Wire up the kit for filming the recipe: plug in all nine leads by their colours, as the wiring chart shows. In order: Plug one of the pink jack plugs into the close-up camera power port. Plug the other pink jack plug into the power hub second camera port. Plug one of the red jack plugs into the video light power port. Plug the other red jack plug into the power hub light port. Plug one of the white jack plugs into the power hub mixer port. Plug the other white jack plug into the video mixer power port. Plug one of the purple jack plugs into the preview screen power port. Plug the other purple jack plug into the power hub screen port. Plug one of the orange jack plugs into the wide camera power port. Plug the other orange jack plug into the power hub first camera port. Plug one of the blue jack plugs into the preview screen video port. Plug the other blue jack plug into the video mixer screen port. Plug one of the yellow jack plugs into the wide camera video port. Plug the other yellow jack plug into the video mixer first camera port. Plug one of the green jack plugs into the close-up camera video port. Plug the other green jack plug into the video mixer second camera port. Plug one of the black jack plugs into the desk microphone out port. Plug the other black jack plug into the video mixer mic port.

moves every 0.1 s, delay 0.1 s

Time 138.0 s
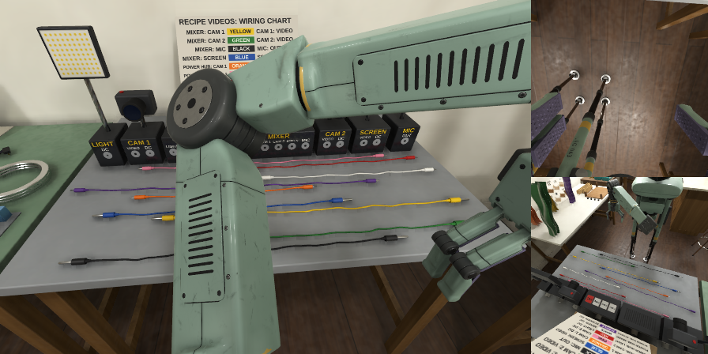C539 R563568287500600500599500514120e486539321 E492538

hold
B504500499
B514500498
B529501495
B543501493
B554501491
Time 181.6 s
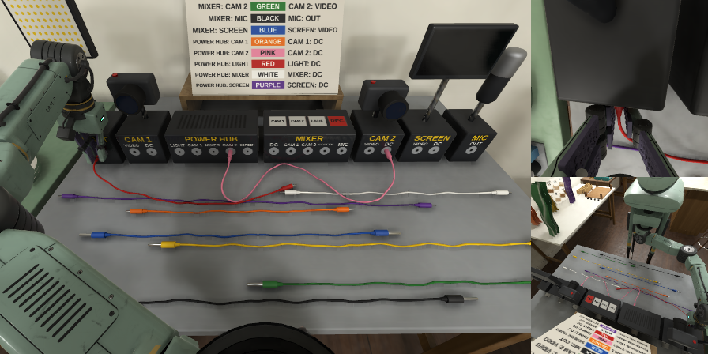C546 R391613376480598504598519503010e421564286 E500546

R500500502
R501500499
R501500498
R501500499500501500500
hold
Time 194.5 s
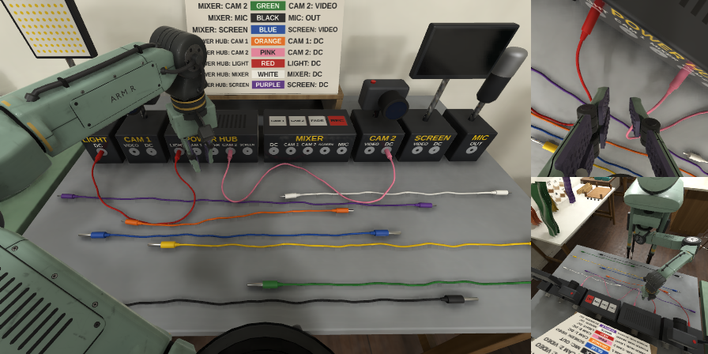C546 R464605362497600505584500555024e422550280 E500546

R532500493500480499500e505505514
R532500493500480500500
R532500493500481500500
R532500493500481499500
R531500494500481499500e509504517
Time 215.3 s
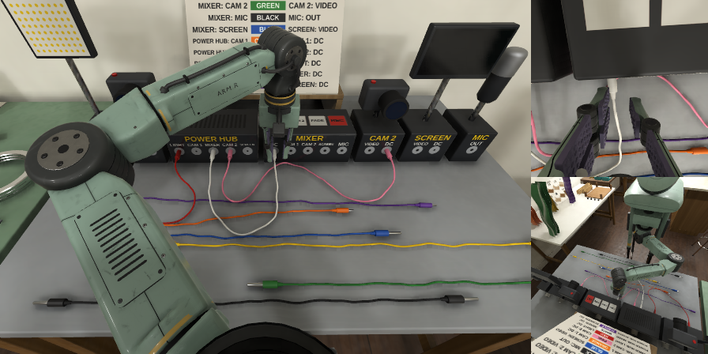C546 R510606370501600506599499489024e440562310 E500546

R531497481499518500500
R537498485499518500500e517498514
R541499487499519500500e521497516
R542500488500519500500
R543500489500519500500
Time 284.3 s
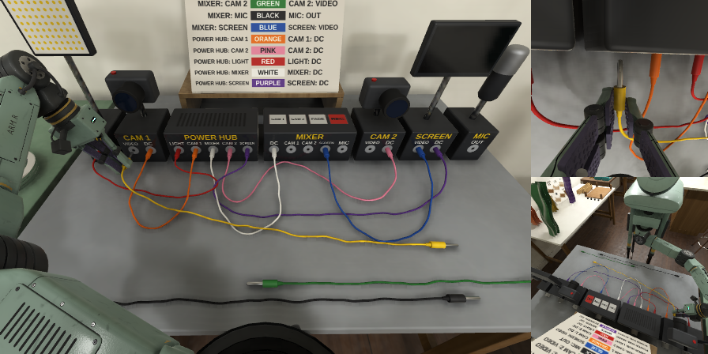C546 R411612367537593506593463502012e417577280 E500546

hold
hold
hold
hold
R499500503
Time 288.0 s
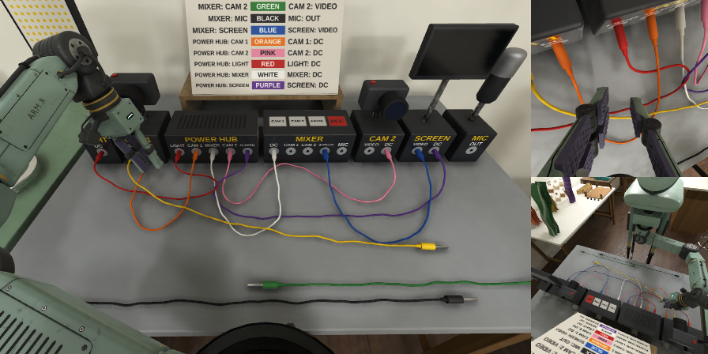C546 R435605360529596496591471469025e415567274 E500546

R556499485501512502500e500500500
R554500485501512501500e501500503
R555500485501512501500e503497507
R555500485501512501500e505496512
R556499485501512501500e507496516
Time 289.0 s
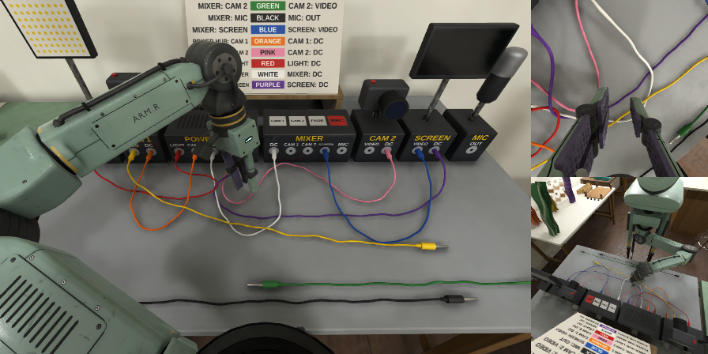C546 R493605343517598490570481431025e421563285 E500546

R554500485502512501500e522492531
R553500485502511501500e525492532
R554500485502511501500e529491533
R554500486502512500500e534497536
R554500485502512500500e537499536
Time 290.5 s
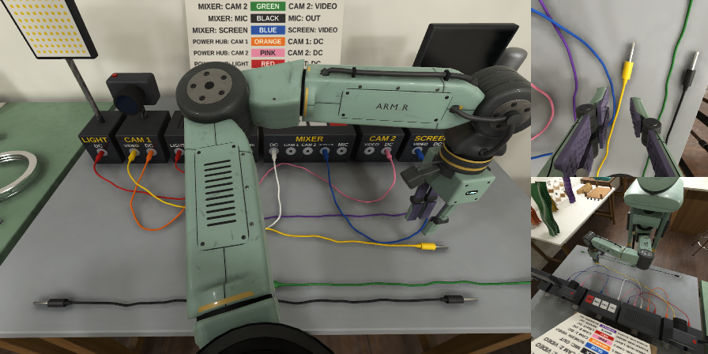C546 R581607318504600497508497400025e490552330 E500546

R518509495503511499500
hold
hold
hold
R492510501
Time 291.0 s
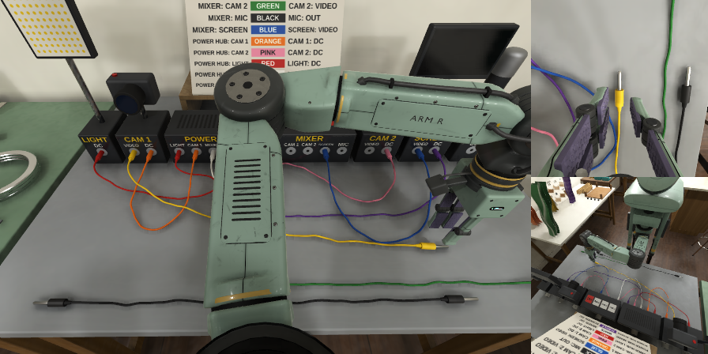C546 R588610316505600500495500400025e495553330 E500546

R485519501
R486522502
R493520501
R497520500e497505501
R499517500e499504501
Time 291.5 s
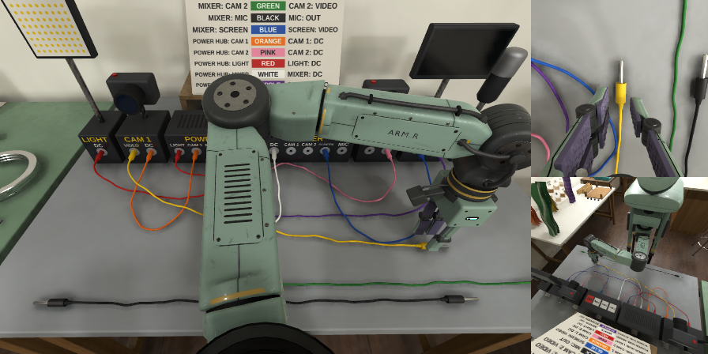C546 R583618317505600500495500400025e490557331 E500546

R500509500
R500503500
R500503500500500500474
R500502500
hold
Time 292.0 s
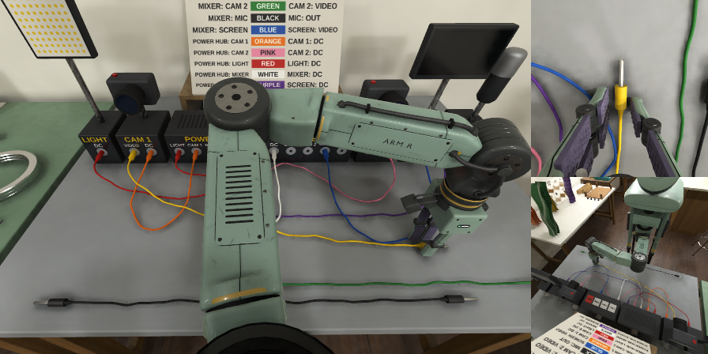C546 R583622317505600500495501400023e490558332 E500546

hold
hold
hold
hold
hold
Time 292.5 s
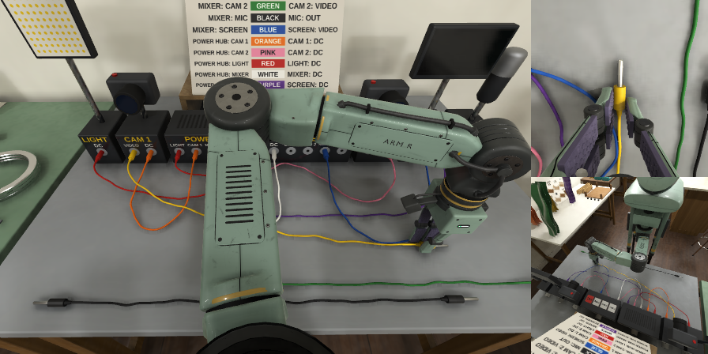C546 R583622317505600500495501400013e490558332 E500546

hold
hold
R499485499499494500500
R498469501499488500500
R491461510500485500500e489479492
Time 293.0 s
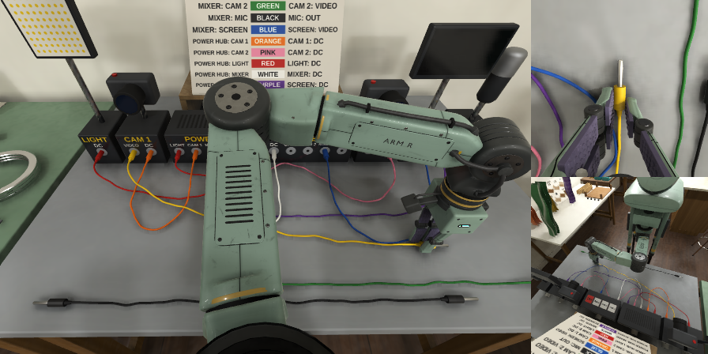C546 R582620317505600500498500400012e490557331 E500546

R484465519500484500500e482480491
R481476528500482500500e479487492
R481489535500481500500e481494494
R481496539500481500500e483498495
R481499540500481500500e485499496
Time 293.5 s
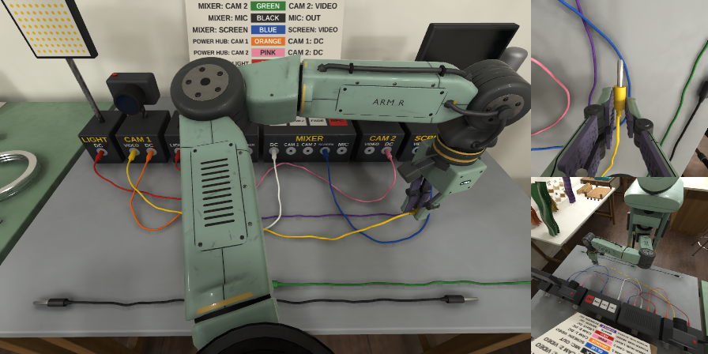C546 R574605330505600502533500405012e479549327 E500546

R481500537500481500500e487499496
R480500536500480500500e487499496
R477500533501481500500e486498495
R475500530501481501500e485500495
R473500526500481500500e482510497
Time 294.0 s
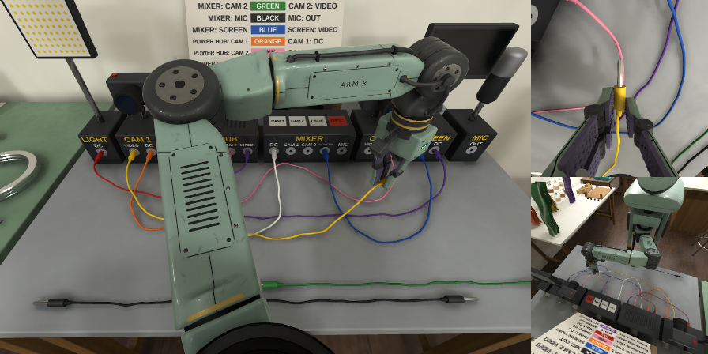C546 R564605348505600503561499421012e473549325 E500546

R470501523500481500500e480513497
R466500519500481500500
R464500515500481501500
R461500511501481501500
R459500509501481501500e472496483
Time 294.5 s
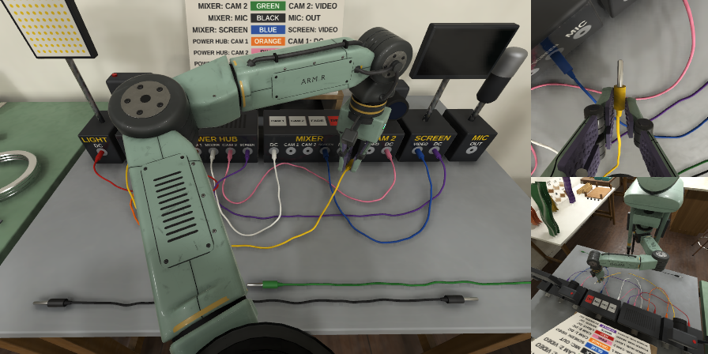C546 R547605359503600504585499447012e462553322 E500546

R460500507500481500500e474496483
R461502507499481500500e475498483
R463507508499481500500e478501485
R467511508500481501500e482502487
R473516509500482501500e487503491
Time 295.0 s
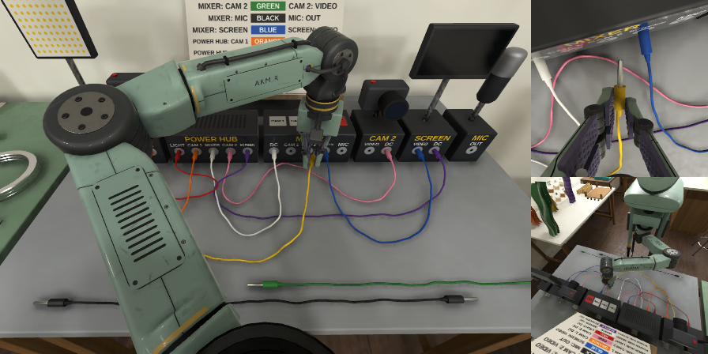C546 R526606363502600505598499479012e448552313 E500546

R481517509500485500500
R490512506500490500500
R497504502
hold
hold
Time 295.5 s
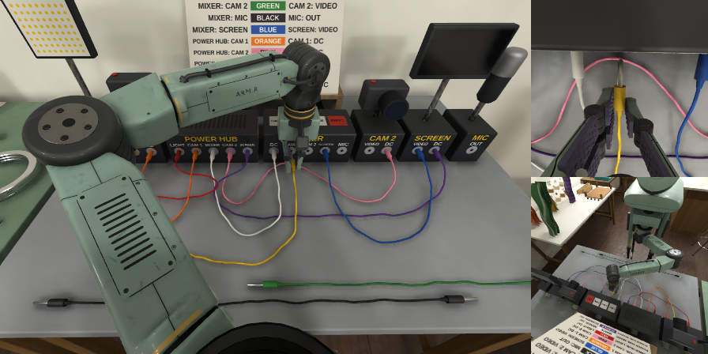C546 R517613367500600505600500502012e444554311 E500546

R500500503
R500500506
R500500508
R500500509
R500500510
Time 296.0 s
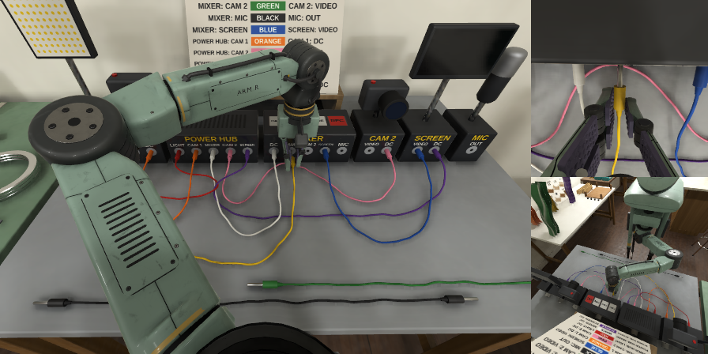C546 R517613370500600505600500502012e446555312 E500546

R500500511
R500500512
R500500514
R500500513
R500500515e505498503
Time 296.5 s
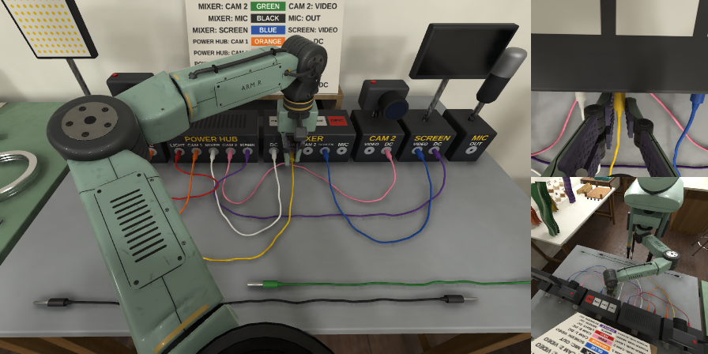C546 R517613375500600504600500502012e448556315 E500546

R500500512502500500500
hold
hold
R500500502
R500500499
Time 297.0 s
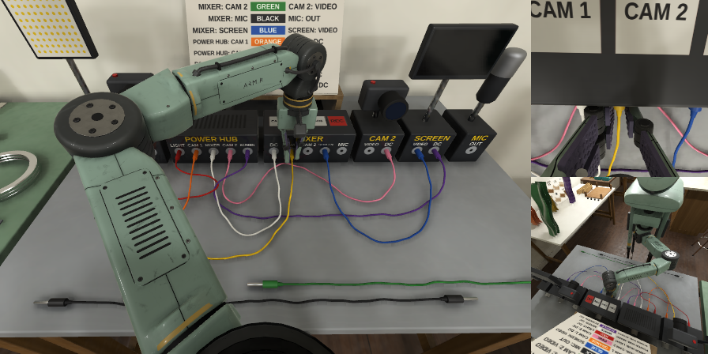C546 R517613377500600504600500502012e449555316 E500546

R500500499
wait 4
R500499499
hold
R500499498
hold
hold
R500499498500500500510
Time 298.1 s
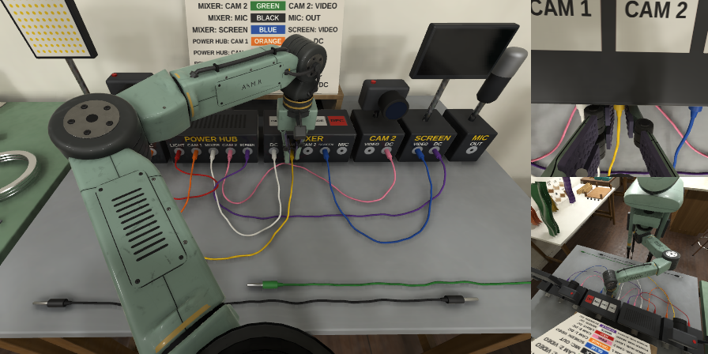C546 R517613376500600506600500502012e448555314 E500546

hold
hold
hold
hold
hold
hold
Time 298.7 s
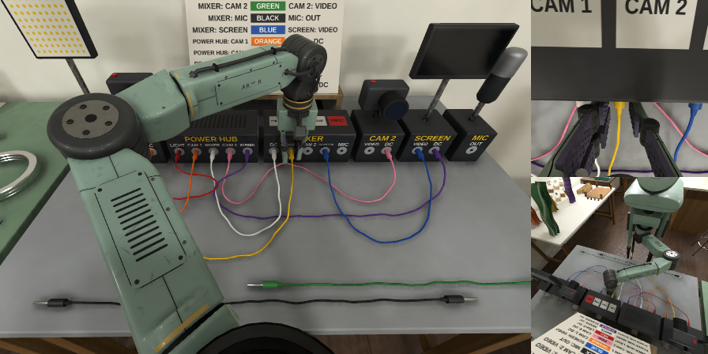C546 R517613376500600506600500502023e448555314 E500546

hold
hold
hold
R500500501
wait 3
R500496499500500500513
R500492498500500500525
R501489495500502500500
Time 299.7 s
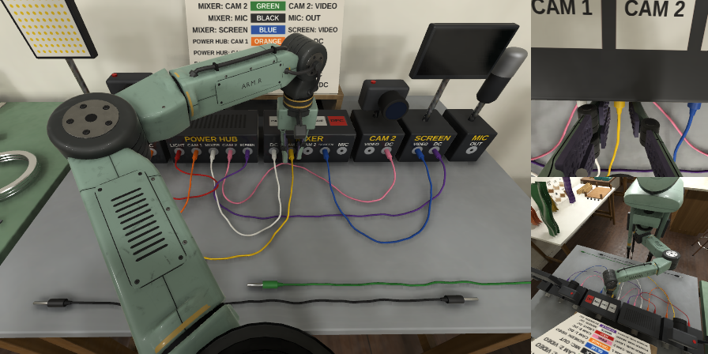C546 R517612376500600506600500502024e448555314 E500546

R504489491500504500524
R511489482500510500500
R519490474500515500500e500493497
R530493469500518500500e507493502
R540496469499518500500e514497509
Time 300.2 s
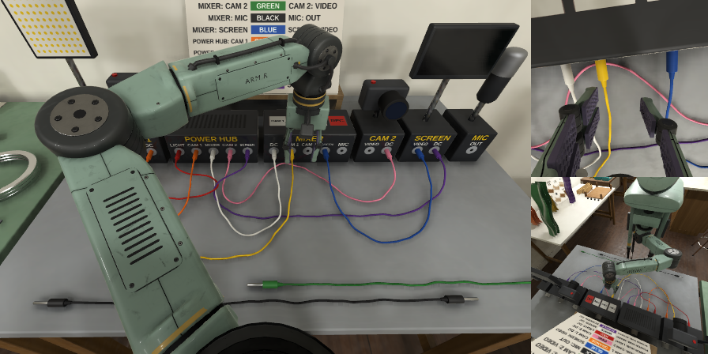C546 R525606365501600506598500482050e449551313 E500546

R547498469499517500500e521498514
R547499471500515500500e525497515
R548500471500515500500e528498516
R547500473499515500500e530499516
R548500473499515499500e533499515
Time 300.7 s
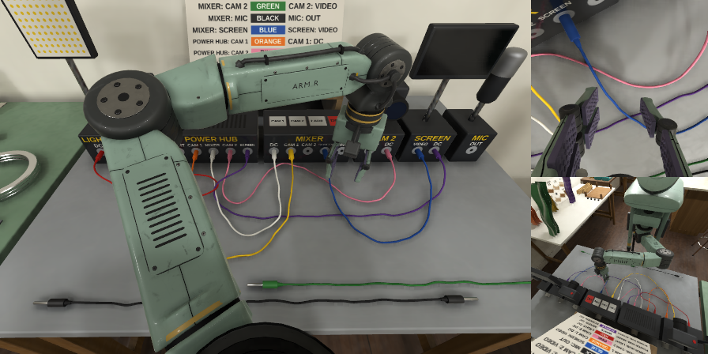C546 R548605351502600505590501456050e459550319 E500546

R547500473500515499500e535499514
R547500472500515500500e537498513
R547500472500515500500e540499512
R548500472500515499500e542501511
R547500472500515499500e543502509
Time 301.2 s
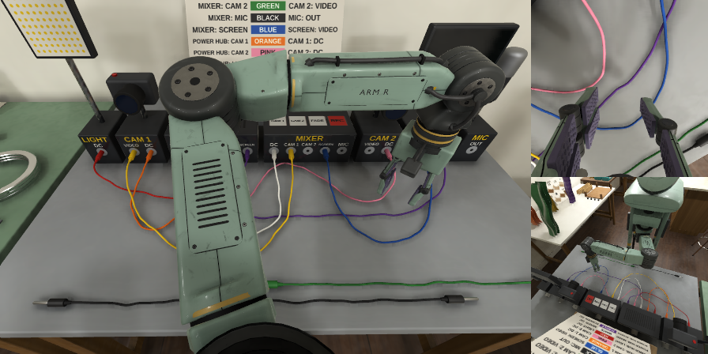C546 R573605336503600504574501433050e479549327 E500546

R547500472500515500500e545501506
R548500473500515500500e547501503
R549500472500515499500e548502501
R548500472500515499500e547503499
R547500472500515499500e547503496
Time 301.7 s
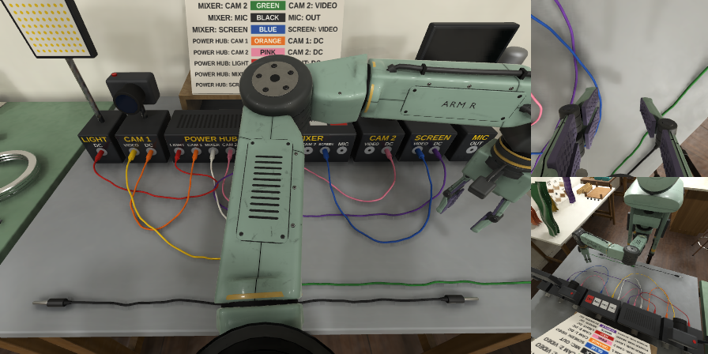C546 R599605321504600503553500415050e504550329 E500546

R547500472500515499500e547504493
R546500472500514499500e547504490
R546500473500515500500e547506487
R545501474500516500500e545506484
R543501475500517499500e541506483
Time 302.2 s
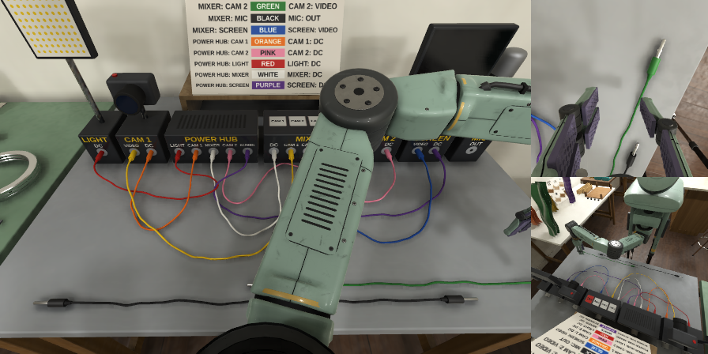C546 R624605306504600501527500404050e530552325 E500546

R536501478500518499500e535506484
R527501484500517499500e526506487
R515501491500511499500
R505501497
hold
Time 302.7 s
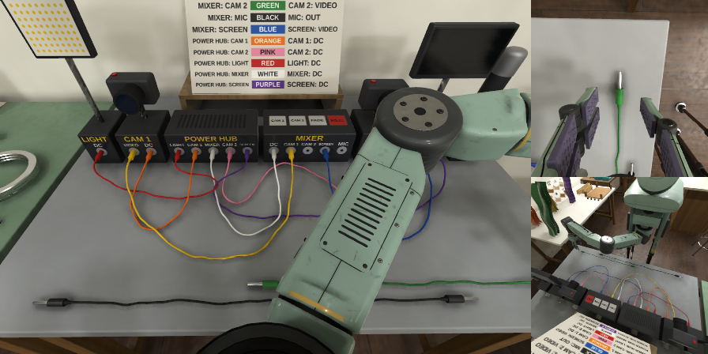C546 R638606297505600500501500400050e547555317 E500546

hold
R495508501500500500489
R490517500500500500478
R488522501
R489521500500501500481
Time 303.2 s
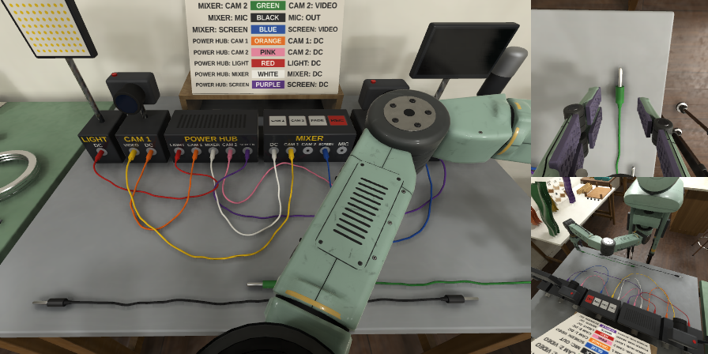C546 R635611297505600500501500400035e544557320 E500546

R492520500e491507507
R495519500e495504504
R498518501
R500516500
R500511500
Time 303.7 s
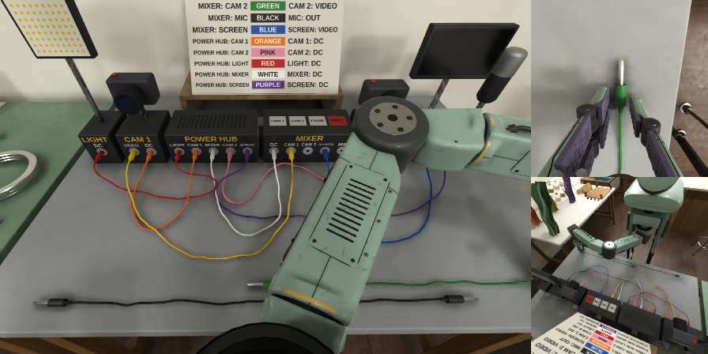C546 R632621297505600500501500400024e542560322 E500546

hold
hold
R500499500500500500475
hold
hold
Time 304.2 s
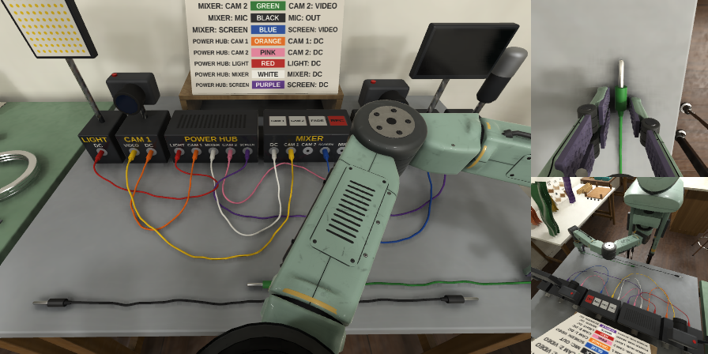C546 R632623297505600500501500400017e542562322 E500546

hold
hold
hold
hold
hold
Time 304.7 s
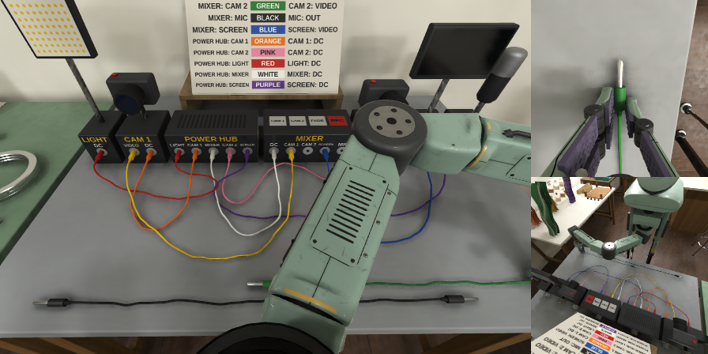C546 R632623297505600500501500400013e542562322 E500546

hold
hold
R500484500499494500500
R498468502498489500500
R492461511497486499500e489481501
R487465523496484499500e480483505
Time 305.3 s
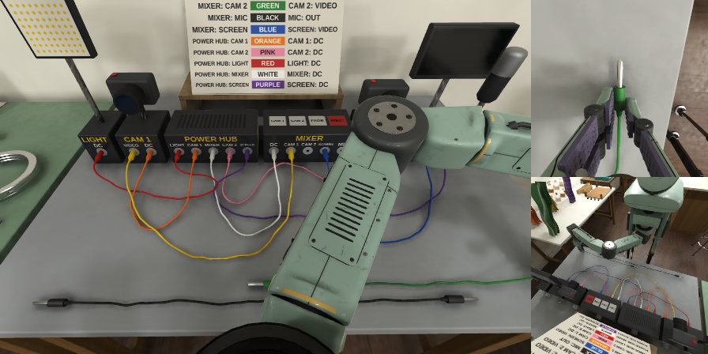C546 R632614298506600499511498401012e540557322 E500546

R483476536495483499500e475492509
R483489544495482499500e474500511
R483497548495481499500e475503511
R484500548496481499500e477503509
R484500549497481498500e477505509
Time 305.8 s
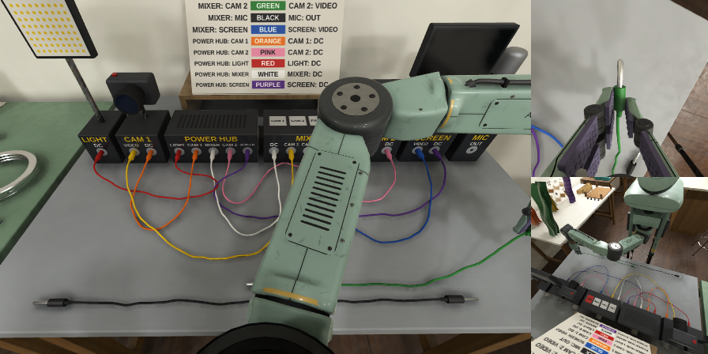C546 R624605316509599493539490408012e529556326 E500546

R483500547497482498500e478506508
R481500546497481497500e476503507
R479501542497481497500e474503506
R475500539497481497500e472503506
R472499536497481497500e468502505
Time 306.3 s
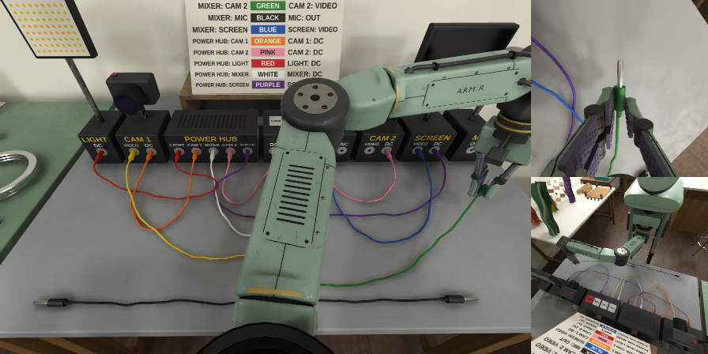C546 R614605341516598491567482428012e517558330 E500546

R468500531497482496500e463501504
R465500527498482496500
R460500523498481496500
R456500518498481496500
R454501514498481496500e447501494
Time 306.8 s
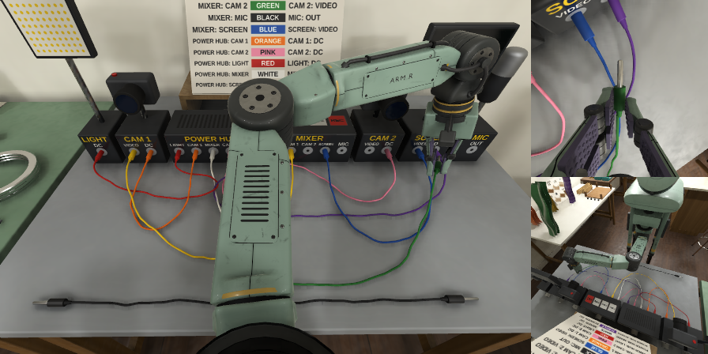C546 R597605357526596493586474456012e496559332 E500546

R455503512498482496500e450500491
R459507512498482496500e456503490
R465511513498482496500e461508490
R474516513499483497500e471509492
R482519511500486497500e478507493
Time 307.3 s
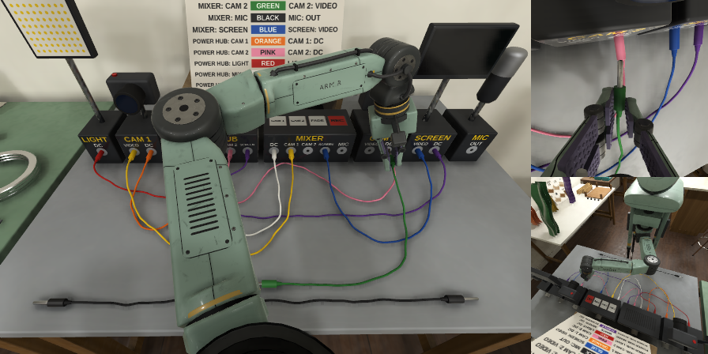C546 R575608364535594501593466488012e471561328 E500546

R490514507500492498500
hold
hold
hold
R500500503500499500500
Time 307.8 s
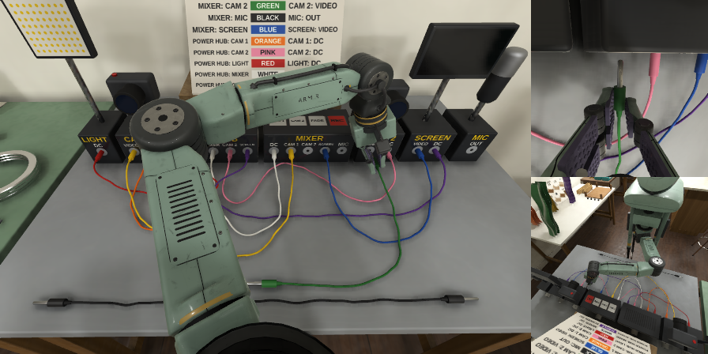C546 R569613367537593505593463501012e465563326 E500546

R500500506
R500500508
R500500508
R500500510
R500500512
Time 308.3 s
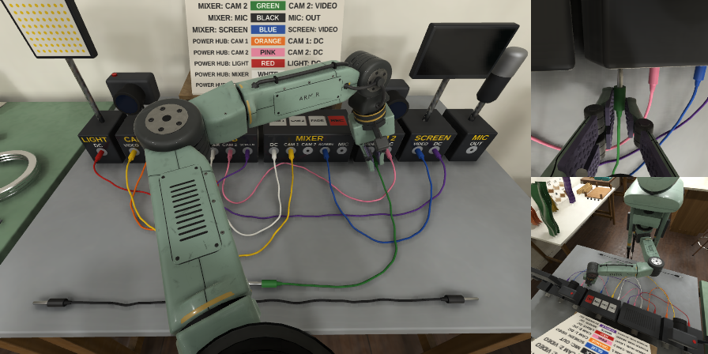C546 R569613370537593505593463502012e466564327 E500546

R500500512
R500500514
R500500513
R500500516
R500500513
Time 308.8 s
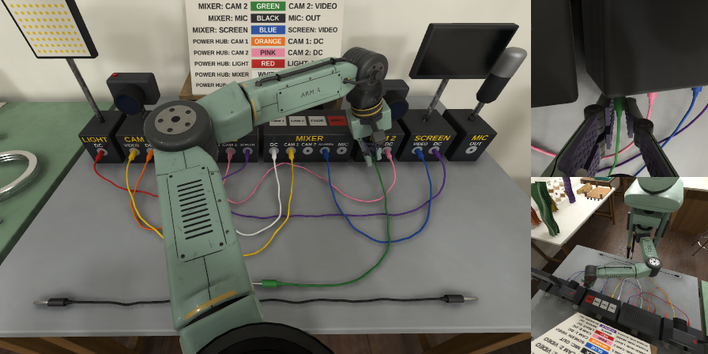C546 R569613375537593504593463502012e469565328 E500546

hold
R500500506502499500500
hold
hold
R500500502
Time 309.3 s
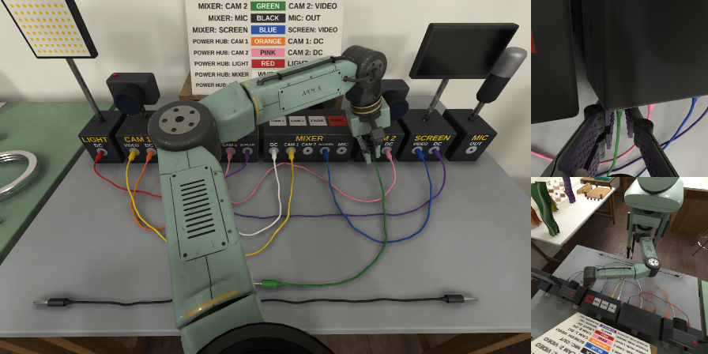C546 R569613377536593504593464502012e470566329 E500546

R500500499e496497498
Re497496498
R500500499
hold
hold
